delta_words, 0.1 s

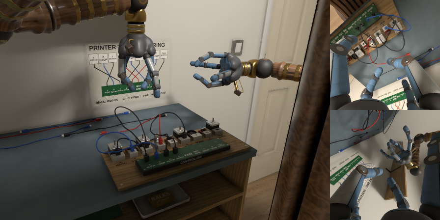R 134 198 930, -99 0 -15, 0 -100 0, 24, tips 0 -22 179, 144 0 160, 0 22 179, -146 0 158. L -95 231 810, 0 100 0, -77 0 -64, 24, tips 0 21 179, 108 0 178, 0 -22 179, -97 0 179. Base. Camera 451, 0 37 93, 100 -1 0

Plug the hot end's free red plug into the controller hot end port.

R right 0 close 1t500500500i503500497m500500499r501500501 L left 36 down 6 cw 13 close 9t500499500i538500480m500502500r451500479 B500500500
